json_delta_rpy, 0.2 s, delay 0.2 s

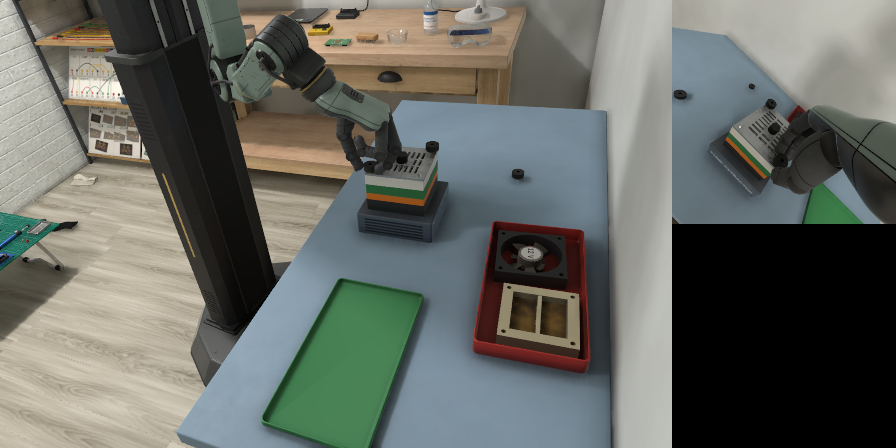R 470 -110 152, 0 0 -100, 94 34 0, 21, tips 19 36 149, 30 77 150, 9 76 150, -13 49 80. Camera 876 -818 623, -46 66 -60, 86 50 -12

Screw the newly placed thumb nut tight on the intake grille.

{"arm": {"position": {"x": 0.8, "y": 0.6, "z": -0.2}, "rotation": {"roll": 0.2, "pitch": 0.0, "yaw": -4.1}, "grip": 0.01, "thumb": {"thumb_x": 2.4, "thumb_y": 22.8, "thumb_z": -7.8}, "index": {"index_x": -1.6, "index_y": -7.1, "index_z": -2.7}, "middle": {"middle_x": -1.1, "middle_y": -11.3, "middle_z": -4.8}, "ring": {"ring_x": 0.0, "ring_y": -0.1, "ring_z": -3.3}}}
